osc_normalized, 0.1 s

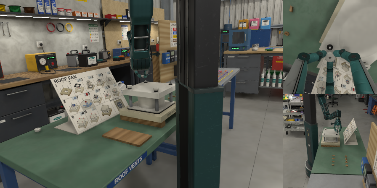R 29 -456 1018, 0 1 -100, 66 75 1, 22, tips 0 -19 151, 17 10 152, -17 10 151. Base. Camera 190 777 1233, -11 -96 -26, -99 13 -6

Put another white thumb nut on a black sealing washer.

[-0.013, 0.002, -0.003, 0.000, 0.000, 0.000, 0.89, 0.000, 0.000, 0.000, 0.000, 0.000, 0.000, 0.000, 0.000, 0.000, 0.000, 0.000, 0.000]
